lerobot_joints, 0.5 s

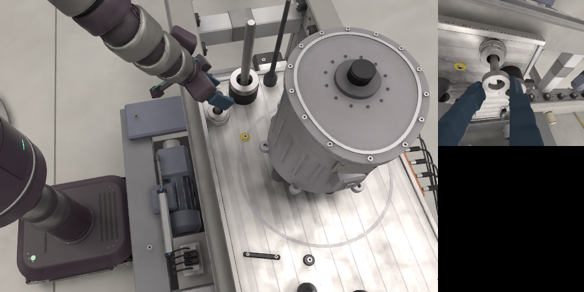R joints 7 17 -9 25 -84 -8 78, 671 96 125, 41 28 -86, -40 91 11, 52. Torso joints 292. Camera 577 -437 906, 8 41 -91, 98 -19 0
{"j1.pos": 7.0, "j2.pos": 17.2, "j3.pos": -9.1, "j4.pos": 25.1, "j5.pos": -84.0, "j6.pos": -7.7, "j7.pos": 77.6, "grip.pos": 45, "t1.pos": 291.7}

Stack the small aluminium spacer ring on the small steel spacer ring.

{"j1.pos": 7.6, "j2.pos": 19.7, "j3.pos": -9.5, "j4.pos": 24.7, "j5.pos": -67.8, "j6.pos": -7.5, "j7.pos": 60.9, "grip.pos": 33, "t1.pos": 291.7}
